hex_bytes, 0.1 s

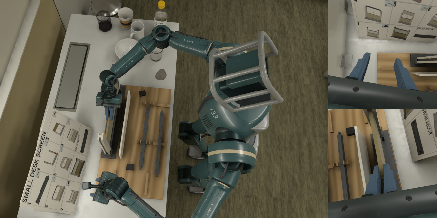R -203 1286 533, -4 84 -54, -100 0 8, 7. L -218 1190 189, -51 85 14, 27 0 96, 50. Base. Camera 1443, 4 91 41, 100 -4 0

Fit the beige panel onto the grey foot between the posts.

800800800800800800BDC8008008008008008008C9800800800
